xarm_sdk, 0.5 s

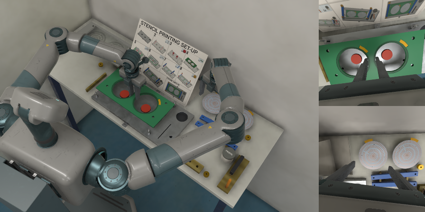R 711 -364 74, 1 0 -100, -36 -93 0, 128. L 563 -8 78, 0 0 -100, -19 -98 0, 30. Base. Camera -203 -545 1339, 50 26 -83, 46 -89 0
right.set_servo_cartesian([710.6, -364.4, 74.2, -180.0, -0.4, -21.0])
right.set_gripper_position(848)
left.set_servo_cartesian([563.2, -8.4, 78.1, 180.0, -0.1, -11.0])
left.set_gripper_position(198)
base.move(0.0, 0.0, 0.0)

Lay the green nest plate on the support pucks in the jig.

right.set_servo_cartesian([710.5, -364.4, 74.2, -180.0, -0.4, -21.0])
right.set_gripper_position(850)
left.set_servo_cartesian([564.1, -7.3, 66.7, 180.3, -0.4, -11.0])
left.set_gripper_position(141)
base.move(0.0, -0.1, 0.0)
